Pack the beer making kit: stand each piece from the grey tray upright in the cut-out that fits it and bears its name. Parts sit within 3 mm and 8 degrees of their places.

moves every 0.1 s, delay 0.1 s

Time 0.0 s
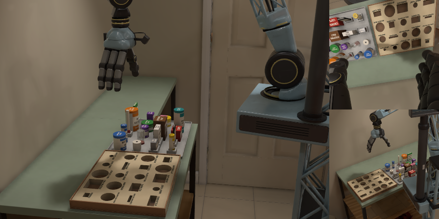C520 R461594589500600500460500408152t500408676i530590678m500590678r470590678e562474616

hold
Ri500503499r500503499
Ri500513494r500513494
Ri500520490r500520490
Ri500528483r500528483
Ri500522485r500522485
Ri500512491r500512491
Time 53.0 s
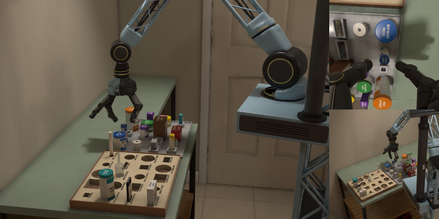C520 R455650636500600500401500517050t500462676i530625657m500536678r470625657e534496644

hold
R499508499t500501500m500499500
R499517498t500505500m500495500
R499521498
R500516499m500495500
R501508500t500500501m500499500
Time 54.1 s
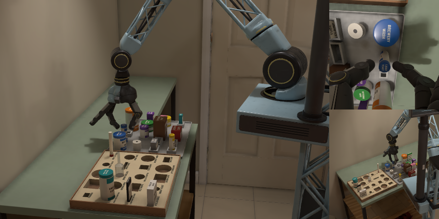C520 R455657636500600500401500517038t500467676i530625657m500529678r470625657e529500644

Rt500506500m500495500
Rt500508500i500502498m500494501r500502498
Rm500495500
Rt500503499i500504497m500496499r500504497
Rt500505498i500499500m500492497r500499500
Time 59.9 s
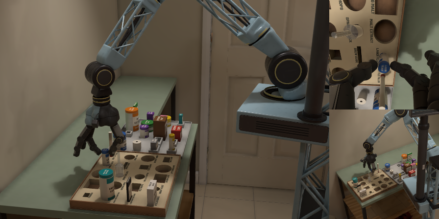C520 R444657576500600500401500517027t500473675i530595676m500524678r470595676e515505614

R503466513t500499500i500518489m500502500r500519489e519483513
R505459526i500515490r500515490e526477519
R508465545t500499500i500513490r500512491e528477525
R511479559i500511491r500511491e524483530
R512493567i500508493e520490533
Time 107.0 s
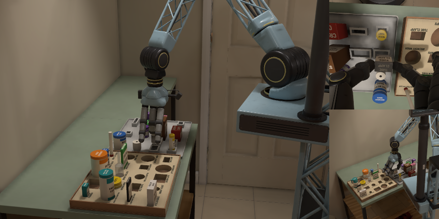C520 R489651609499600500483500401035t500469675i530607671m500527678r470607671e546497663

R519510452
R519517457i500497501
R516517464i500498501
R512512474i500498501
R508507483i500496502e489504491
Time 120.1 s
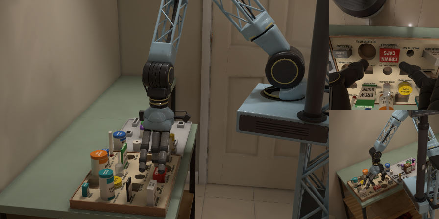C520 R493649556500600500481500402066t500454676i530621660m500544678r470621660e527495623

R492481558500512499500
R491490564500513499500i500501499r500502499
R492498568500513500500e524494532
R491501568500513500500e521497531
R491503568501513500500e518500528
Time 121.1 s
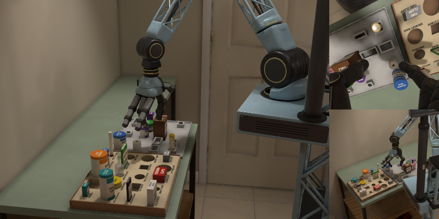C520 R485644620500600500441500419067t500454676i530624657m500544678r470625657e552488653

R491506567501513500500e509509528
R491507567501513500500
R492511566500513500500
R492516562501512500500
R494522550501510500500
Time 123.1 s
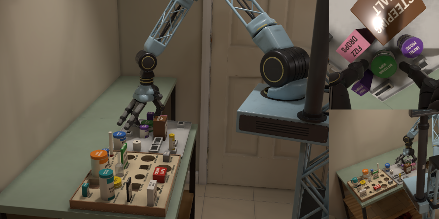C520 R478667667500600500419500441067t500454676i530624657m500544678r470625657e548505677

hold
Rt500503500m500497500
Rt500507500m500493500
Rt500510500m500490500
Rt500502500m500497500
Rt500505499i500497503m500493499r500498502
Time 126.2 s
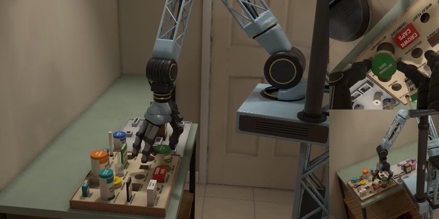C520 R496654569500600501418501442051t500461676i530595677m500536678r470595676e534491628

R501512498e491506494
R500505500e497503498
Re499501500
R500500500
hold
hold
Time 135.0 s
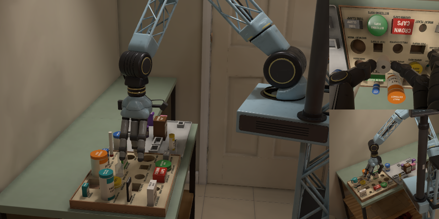C520 R476647563500600501483501401029t500472675i530600675m500523677r470599675e526499635

R502529476
R502523489
R501514496
R501507499
hold
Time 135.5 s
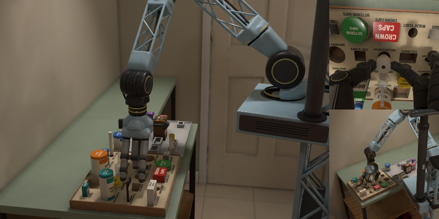C520 R477659554500600500483500401029t500472675i530600675m500523677r470599675e516506625

hold
R500500501
hold
R500500500
hold
R500501500
R500503499e497504501
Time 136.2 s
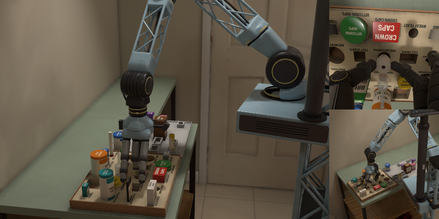C520 R477659554500600500484500401029t500472675i530600675m500523677r470599675e515507625

R500505499
R500505500
R500506500
R500506500
R500506500
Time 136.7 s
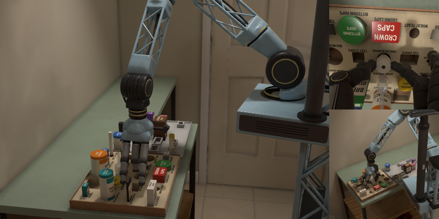C520 R477661553500600500483500401029t500472675i530600675m500523677r470599675e514508625

R500506500
R500506500
R500506500
R500505500
hold
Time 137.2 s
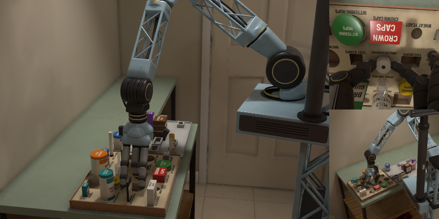C520 R476665553500600500484500401029t500472675i530600675m500523677r470599675e512510624

hold
hold
R501500500t500506499m500492498
R500501500t500502500m500497500
Rt500499500m500501500
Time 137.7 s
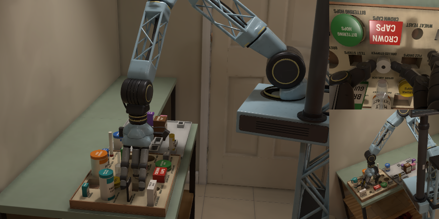C520 R477665553500600500483500401029t500471676i530600675m500524678r470599675e512510623

R500501501
R501501501m500500499
R501501500t500499500m500501500
Rt500496500m500503500
R500498500m500503500
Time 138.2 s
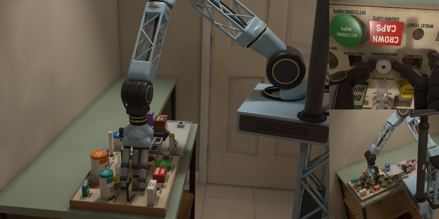C520 R477666553500600500484500401033t500470676i530600675m500526678r470599675e511511623

R500490502
R501480504500502500500t500499500i500510494m500503500r500511494
R503466515500506500500i500514491r500515491
R505457528500512500500i500514491r500513491e535469524
R507459545500518500500i500513491m500501500r500514489e543466530
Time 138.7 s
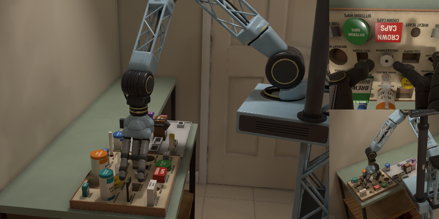C520 R477657557500600500479500402040t500466676i530610669m500530678r470611669e516506625

R510470558500523500500i500511491r500512490e545469529
R511483565500526499500r500512490
R512491568500528499500i500505496r500509492
R512497569500528499500r500505496
R512500569500528499500i500505496r500505496
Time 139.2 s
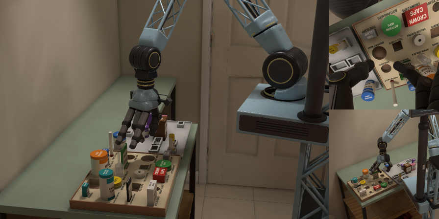C520 R482645586499600500440499420041t500466676i530621660m500531678r470621661e538491638

R512501569501528500500r500504496e528489518
R512501569501528500500r500502498e527491517
R512501569501528500500i500501499r500502498
R512501568500528499500i500502498r500504497
R512501568500528499500
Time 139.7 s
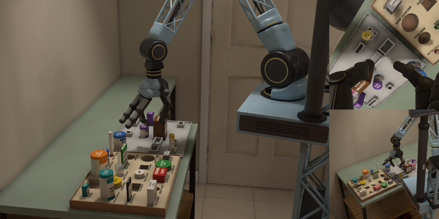C520 R488646621500600500410500457041t500466676i530623659m500531678r470622659e553485647

R512502568501527500500r500502498
R512503567501527500500i500503497
R512506564501525500500e512503519
R509509555501522500500
R507511543501517500500
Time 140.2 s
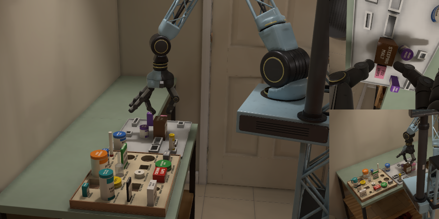C520 R494648654500600499400500502041t500466676i530623659m500531678r470625657e562484656

R504511526501511500500
R503511514501506500500
R501507505
hold
hold
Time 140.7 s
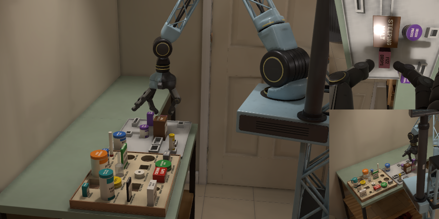C520 R495652664500600500401500517041t500466676i530622659m500531678r470625657e561487661

hold
R500500500
R500505500
R500513499500499500500
R500519499
R500519500
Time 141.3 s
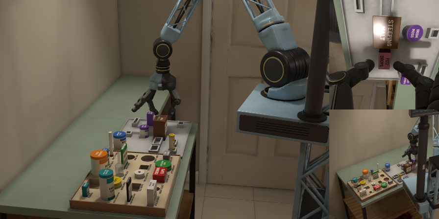C520 R495654664500600500401500517041t500466676i530622659m500531678r470625657e559488661

R500513500
R500506500500500500500
hold
hold
hold
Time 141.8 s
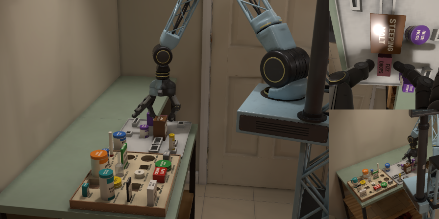C520 R495660664500600500401500516041t500466676i530622659m500531678r470625657e555491663

Rt500503500i500502498m500497500
Rt500507500m500493500
Rt500510500m500490500
Rt500501500m500499500
Rt500504499i500502498m500494498r500497503
Rt500506498i500498502m500490497r500493506
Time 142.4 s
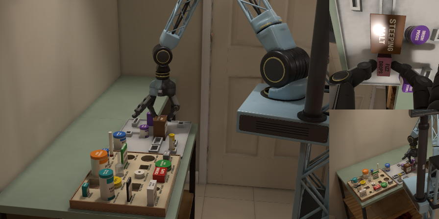C520 R495660664500600500401500516029t500472676i530621660m500525678r470625657e555491663

Rt500510497i500494505m500486496r500493506
Ri500492506r500492506
R500495500i500491506r500492506
R500487500i500493505r500492506
R500471500i500492505r500492505
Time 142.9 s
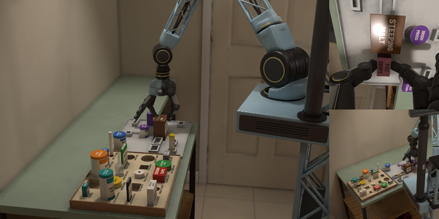C520 R495659664500600500401500516025t500474675i530611668m500522677r470614666e555491663

R500453500i500492505r500492505
R500440497r500492505e541473479
R499436490i500495503r500492505e541473473
R496445475
R491462456
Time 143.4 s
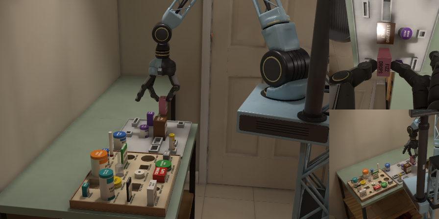C520 R495634661500600501401499516025t500474675i530602673m500522677r470602673e571480654

R489482440
R488497434
R488505433
R488508433
R488509433e476505488
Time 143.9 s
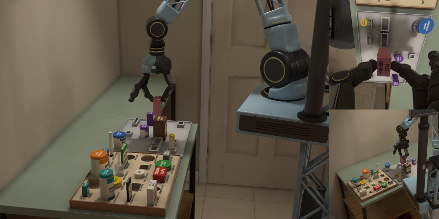C520 R490628635500600501401500516025t500474675i530601674m500522677r470600675e570475639

R488508433
R488508433
R488508433
R488509433
R488508433e469511480
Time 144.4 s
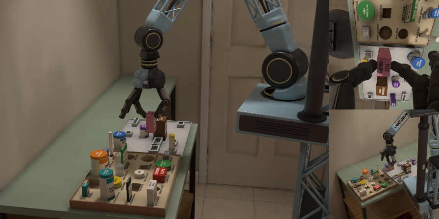C520 R484632598500600501401500516025t500474675i530601674m500522677r470600675e557478631

R488509434e469512479
R489508434e469513476
R489509434e469515472
R488510433e469516470
R489515435499501501500e468519468
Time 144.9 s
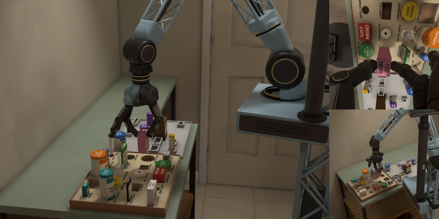C520 R478637565501600501401500516025t500474675i530601674m500522677r470600675e541484619

R489519438e467522467
R491524448
R493527460
R496525476
R499518489
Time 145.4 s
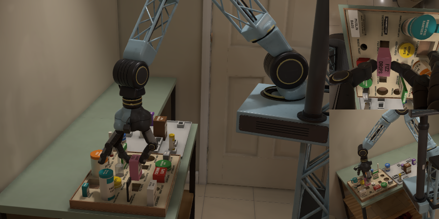C520 R474648538500600500401500517025t500474675i530601674m500522677r470600675e525495603

R499510497
R500505500
R500502501500500500500
hold
hold
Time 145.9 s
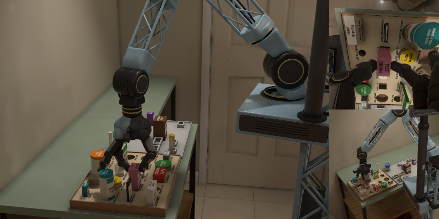C520 R473652537500600500401500517025t500474675i530601674m500522677r470600675e522498599

hold
R500500500
R499501499
R498503498501499500500
R499504499
R500505500
R501505501
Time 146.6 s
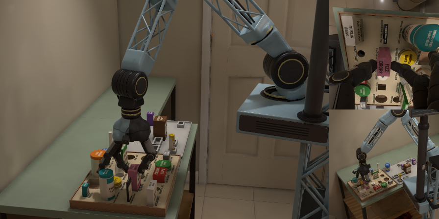C520 R473654536500600501401500516025t500474675i530601674m500522677r470600675e521499598

R500506501
R500506500
R500506500
R500506500
R500506500
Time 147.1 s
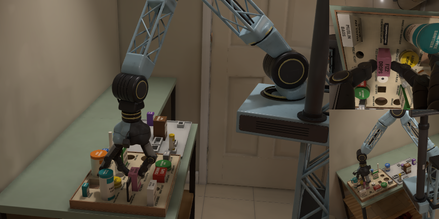C520 R473657536500600501401500516025t500474675i530601674m500522677r470600675e519501597

R500506500
hold
hold
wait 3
R500500501t500504499m500494498
R500501501t500499500m500499500
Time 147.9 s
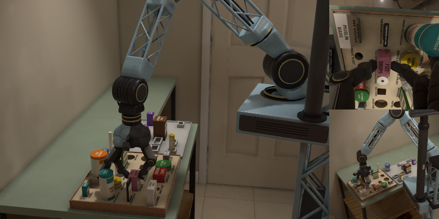C520 R473659536500600501401500516025t500474675i530601674m500522677r470600675e518502597

Rm500501500
R500501500t500499500
R500501500t500499500m500501500
Rt500499500
Rt500495500i500502499m500505500r500502499
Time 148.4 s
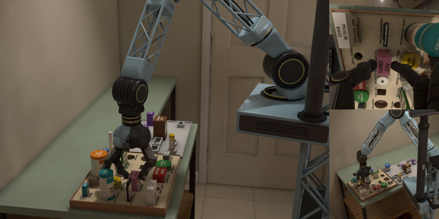C520 R473659536500600501401500516029t500472676i530601674m500524678r470600675e518502596

R501497500t500490500i500512492m500509500r500513492
R501490500t500488500i500514491m500512500r500518488
R500481500t500488500i500514491m500512500r500518488
R500465502t500493500i500513490r500512491e517483513
R501453507r500508493e525476518
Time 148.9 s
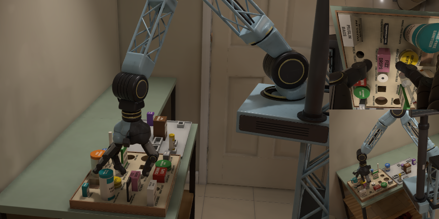C520 R473654536500600501401500516054t500460676i530617664m500537678r470618663e520500597

R505456525e530473526
R509471544i500505496r500504496e529476531
R510490559i500505496
R511499563i500505496r500503497
R512505564
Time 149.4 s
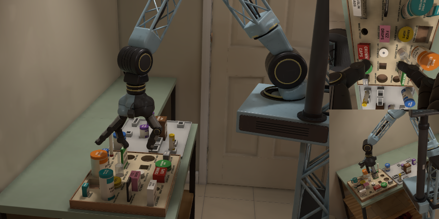C520 R476640555499600501401499516059t500458676i530623659m500540678r470621661e533489610

R512505564
R511505564r500503497e518493531
R511505564500501500500e517494532
R511506564r500503497
R512505564r500506494
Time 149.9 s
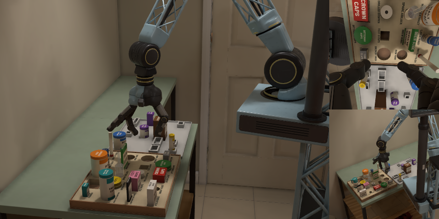C520 R482642586499600500401499517059t500458676i530625657m500540678r470618663e543484625

R512505563
R512505563
R511505564
R512505564500500499500e516502531
R512505562e516503532
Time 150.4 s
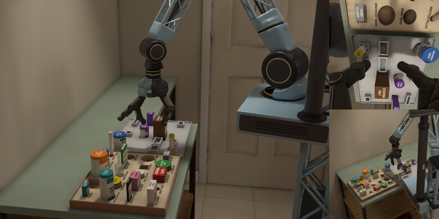C520 R487645615499600500401499517059t500458676i530625657m500540678r470619662e552482638

R511505560
R509504552
R507503542
R505503528
R503502517
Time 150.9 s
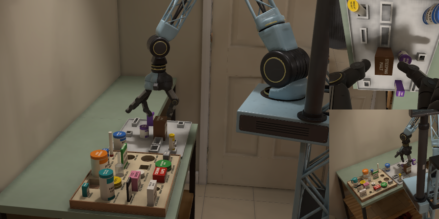C520 R492647644500600500401500517059t500458676i530625657m500540678r470619662e559484652

R502501508
hold
hold
hold
hold
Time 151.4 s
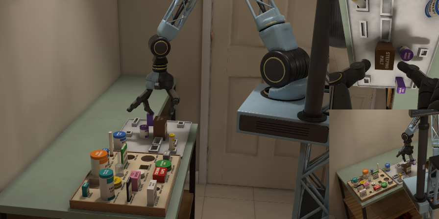C520 R493647647500600500401500517059t500458676i530625657m500540678r470619662e560484654

R500508499
R499517499
R499521499500499500500
R500516500
R501509500
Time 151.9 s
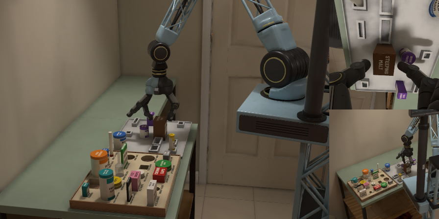C520 R492654647500600500401500516059t500458676i530625657m500540678r470619662e556487655

hold
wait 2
Rt500502500m500498500
Rt500505500m500495500
Rt500508500m500492500
Rt500502500m500499500
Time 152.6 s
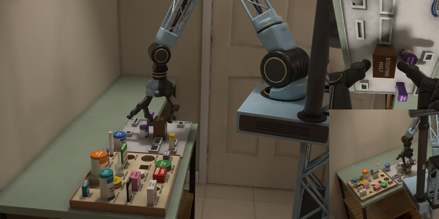C520 R493655647500600500401500516056t500459676i530625657m500539678r470619662e554488655

Rt500504499i500498502m500495499r500505496
Rt500506499i500494505m500490498r500501499
R500498500t500509498i500493506m500485497r500496503
R500491500i500493506m500487497r500493506
R500480499t500509498i500492506r500494505e517491499
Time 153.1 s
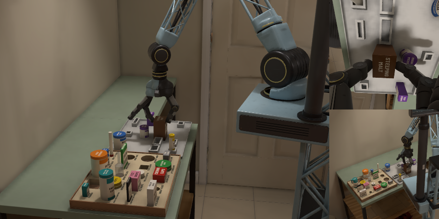C520 R493655647500600500401500516045t500464676i530620661m500533678r470617664e554488655

R498463495t500510498i500492506m500488497r500496503
R494450488i500492506r500496503
R486447474i500492505
R479452462
R474463452
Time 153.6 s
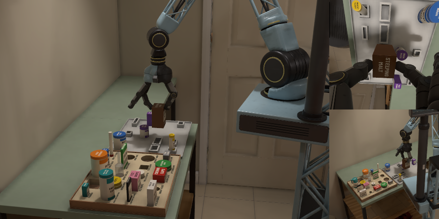C520 R490637642500600501401500516044t500465676i530609669m500532678r470609669e565480648

R472473446t500509498i500495502r500499501
R470483442i500494503e481503486
R469488441499501500500i500494503e476507489
R469491441i500494503e472509489
R469492441e470509486
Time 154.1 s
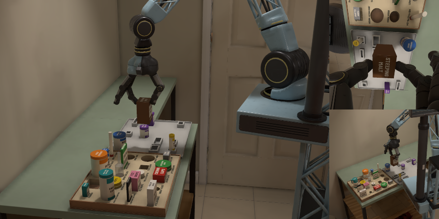C520 R476624615500600501401500516044t500465676i530600674m500533678r470607671e560478638

R469492440e469511485
R469492441
R469492441
R469492441
R470492441
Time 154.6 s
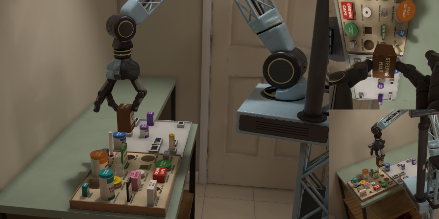C520 R461620586500600500401500517044t500465676i530596676m500533678r470606671e545484630

R469492441e467518478
R469494441e466521476
R469500442e465524473
R472512445e464527471
R476527452e464531473
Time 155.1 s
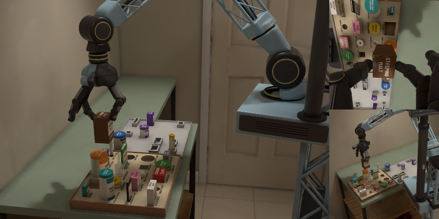C520 R445617556501600500401501517044t500465676i530596676m500533678r470606671e527494617

R484545469e468530480
R492556486e473528487
R499554498e480522494
R501544502e485518497
R501529502e491511499
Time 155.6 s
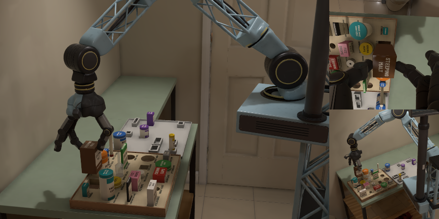C520 R438638542501600500401501517044t500465676i530596676m500533678r470606671e512509608

R501517502e494507499
R500508501
hold
R500501500
hold
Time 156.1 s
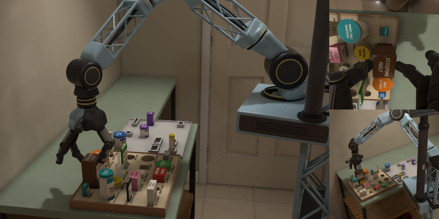C520 R438647542500600500401500517044t500465676i530596676m500533678r470606671e509513607

hold
R500500500
R500501500
R500503500500499500500
R500505500
R500506501
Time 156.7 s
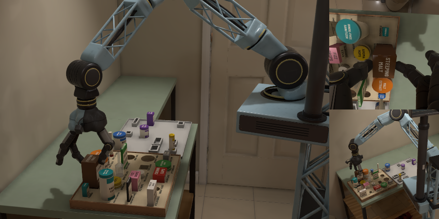C520 R438648542500600500401500516044t500465676i530596676m500533678r470606671e508513607

R500506501
R500499500
hold
hold
hold
